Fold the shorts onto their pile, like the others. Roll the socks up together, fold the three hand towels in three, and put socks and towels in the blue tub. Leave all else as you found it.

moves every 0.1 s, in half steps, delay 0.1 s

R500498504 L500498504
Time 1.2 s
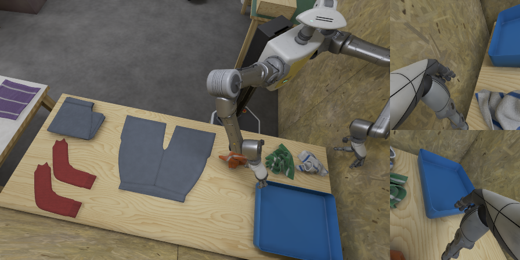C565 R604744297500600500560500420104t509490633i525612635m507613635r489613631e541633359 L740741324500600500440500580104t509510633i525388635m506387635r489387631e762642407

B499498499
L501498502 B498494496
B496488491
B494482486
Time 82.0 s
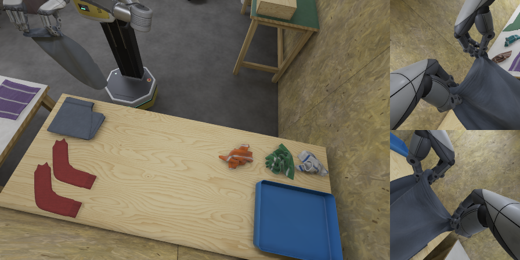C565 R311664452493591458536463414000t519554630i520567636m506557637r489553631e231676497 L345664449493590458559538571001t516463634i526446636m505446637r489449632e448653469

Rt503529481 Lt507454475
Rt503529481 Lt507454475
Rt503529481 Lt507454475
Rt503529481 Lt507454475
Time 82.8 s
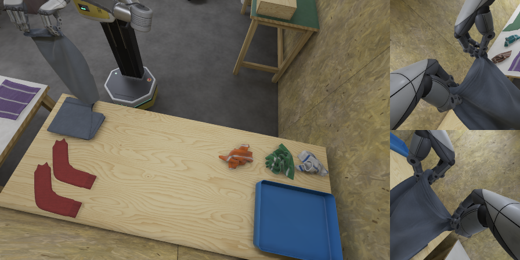C565 R311665452493591458536463414000t519554630i520567636m506557637r489553631e231676498 L345665448493591458559538572001t516463634i526446636m505446637r489449632e448652470

Rt503529481 Lt507454475
Rt503529481 Lt507454475
R500498504t503529481 L501498506t507454475
R501512502t503529481 L502512504t507454475
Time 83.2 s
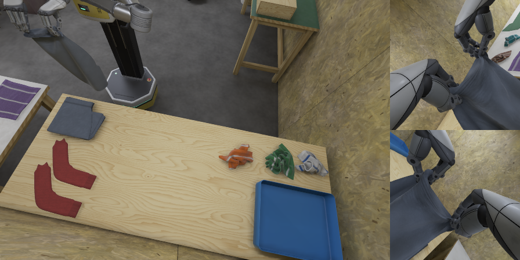C565 R311665451493591458536463414000t519554630i520567636m506557637r489553631e231676498 L345665448493591458559538572001t516463634i526446636m505446637r489449632e448652470

R501530502t503529481 L500530500502500499500t507454475
R501552502502500499500t503529481 L500550500t507454475
R500568500504500498500t503529481 L501566502502500499500t507454475e502564490
R503576501504500500500t503529481 L501574502502502499500t507454475e477630480
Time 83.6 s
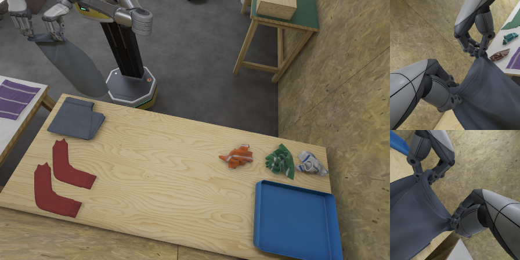C565 R311673451494591459536464414000t519554630i520567636m506557637r489553631e231681499 L345673448493591459559537572001t516463634i526446636m505446637r489449632e449657469

R503576501t503529481 L500576500504500500500t507454475e460676481
R502576499503500501500t503529481 L501578497504498500500t507454475e470648497
R499576498504500498500t503529481 L501578497504500498500t507454475e494594511
R502574499504500498500t503529481 L502576499504500498500t507454475
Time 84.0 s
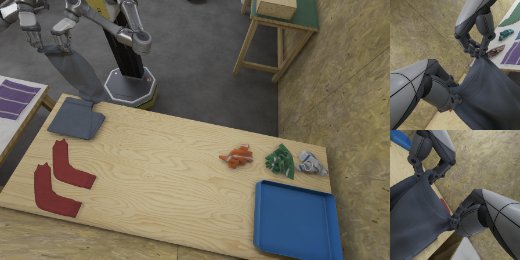C565 R312690450493592462536467413000t519554630i520567636m506557637r489553631e229693502 L346690447493592462559535573001t516463634i526446636m505446637r489449632e443686467

R501574497504500500500t503529481 L501574497504500498500t507454475
R499574494504500500500t503529481 L499576494504500498500t507454475
R498574490504502500500t503529481 L499574487506500499500t507454475
R495568476504500498500t503529481 L496566473t507454475
